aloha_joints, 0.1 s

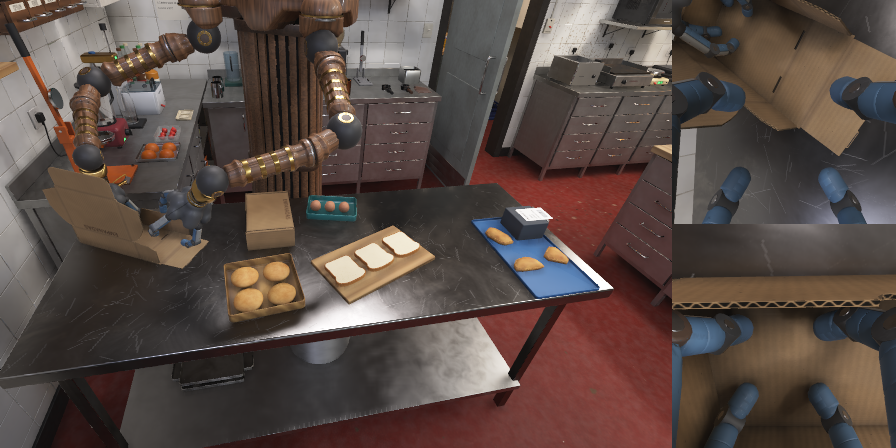R joints 56 72 -107 92 71 -75 -1, 669 -341 900, 0 0 -100, 74 67 0, 74, tips 0 -48 179, 48 -2 178, 1 45 178, -46 -2 178. L joints 33 70 -93 78 109 -60 13, 732 -26 1034, -11 -67 -73, -94 31 -14, 104, tips 0 64 179, 56 0 179, 0 -60 179, -61 0 179. Torso joints 478. Base. Camera 1481 674 1723, -78 -19 -59, -27 96 4
[0.573, 1.228, -1.622, 1.368, 1.910, -1.053, 0.227, 0.53, 0.000, 0.064, 0.179, 0.056, 0.000, 0.179, 0.000, -0.060, 0.179, -0.061, 0.000, 0.179, 0.986, 1.260, -1.870, 1.609, 1.239, -1.301, -0.021, 0.38, 0.000, -0.048, 0.179, 0.048, -0.002, 0.178, 0.001, 0.045, 0.178, -0.046, -0.002, 0.178, 0.478, 0.000, 0.000, 0.000]

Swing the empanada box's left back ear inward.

[0.566, 1.228, -1.618, 1.355, 1.915, -1.058, 0.222, 0.49, 0.000, 0.059, 0.179, 0.051, 0.000, 0.179, 0.000, -0.055, 0.179, -0.056, 0.000, 0.179, 0.978, 1.240, -1.884, 1.582, 1.220, -1.277, -0.029, 0.34, 0.000, -0.043, 0.178, 0.041, 0.000, 0.177, 0.000, 0.039, 0.177, -0.040, 0.000, 0.177, 0.476, 0.000, 0.000, 0.000]
